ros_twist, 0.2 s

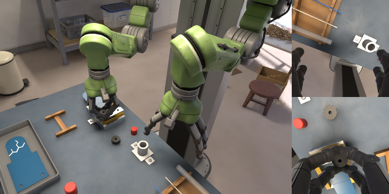R 393 -61 884, 0 0 -100, 89 -45 0, 0, tips 19 -7 144, 18 2 144, -18 4 146, -18 -1 144. L 360 199 943, 0 0 -100, 23 -97 0, 126, tips 18 74 147, 18 -74 147, -18 -74 147, -18 74 147. Base. Camera 705 375 1377, -60 -50 -62, -67 74 5

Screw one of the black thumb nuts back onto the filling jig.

right_twist: {linear: {x: 0.000, y: -0.002, z: -0.001}, angular: {x: 0.00, y: 0.00, z: -0.22}}
right_gripper: {position: 0.000}
right_thumb: {thumb_x: 0.000, thumb_y: 0.000, thumb_z: 0.000}
right_index: {index_x: 0.000, index_y: 0.000, index_z: 0.000}
right_middle: {middle_x: 0.000, middle_y: 0.000, middle_z: 0.000}
right_ring: {ring_x: 0.000, ring_y: 0.000, ring_z: 0.000}
left_twist: {linear: {x: 0.000, y: 0.000, z: 0.000}, angular: {x: 0.00, y: 0.00, z: 0.00}}
left_gripper: {position: 0.126}
left_thumb: {thumb_x: 0.000, thumb_y: 0.000, thumb_z: 0.000}
left_index: {index_x: 0.000, index_y: 0.000, index_z: 0.000}
left_middle: {middle_x: 0.000, middle_y: 0.000, middle_z: 0.000}
left_ring: {ring_x: 0.000, ring_y: 0.000, ring_z: 0.000}
cmd_vel: {linear: {x: 0.000, y: 0.000}, angular: {z: 0.00}}
